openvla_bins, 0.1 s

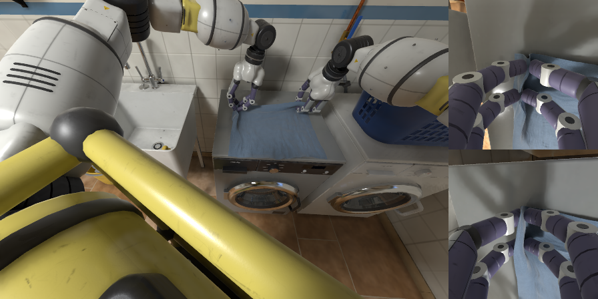R 450 -248 845, 2 28 96, -5 96 -27, 0, tips 29 -8 235, 29 13 235, -29 12 235, -29 -11 235. L 79 -257 859, -22 61 76, 97 18 13, 0, tips 29 20 233, 29 -5 233, -29 -17 234, -29 8 234. Camera 1395, 0 -63 -78

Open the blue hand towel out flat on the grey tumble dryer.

129 123 132 131 129 128 0 128 128 128 128 128 128 128 128 128 128 128 128 128 123 133 128 133 124 0 128 128 128 128 128 128 128 128 128 128 128 128
